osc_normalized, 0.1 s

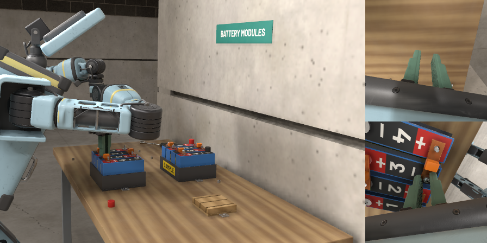R 331 -74 121, 0 1 -100, -87 -49 0, 14. L 408 382 196, 0 0 -100, 29 96 0, 20. Base. Camera -38 -1511 495, 42 89 -17, 91 -42 3

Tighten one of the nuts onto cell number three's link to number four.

[0.001, 0.000, 0.044, 0.001, 0.001, 0.014, 0.56, 0.000, 0.000, 0.000, 0.000, 0.000, 0.000, 0.64, 0.000, 0.000, 0.000]
